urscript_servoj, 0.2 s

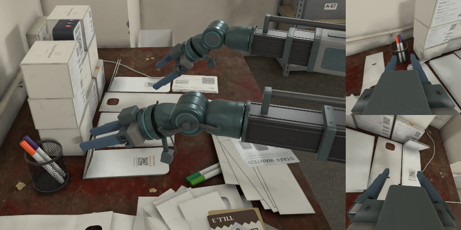R joints 25 44 65 -1 -43 -24, 670 -460 82, 66 -32 -68, -13 -94 32, 80. L joints -18 90 108 -1 -26 1, 824 -78 141, 86 -27 -43, -30 -95 -1, 40. Torso joints 515. Camera 689 524 621, -5 -82 -58, -100 6 0
servoj([0.4338, 0.044, 0.065, -0.0141, -0.7450, -0.4275]) # right
rq_move(0) # right
servoj([-0.3122, 0.090, 0.108, -0.0148, -0.4457, 0.0111]) # left
rq_move(129) # left
set_torso([0.515])

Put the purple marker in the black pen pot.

servoj([0.4336, 0.044, 0.065, -0.0142, -0.7458, -0.4272]) # right
servoj([-0.3129, 0.077, 0.095, -0.0151, -0.4290, 0.0136]) # left
rq_move(124) # left
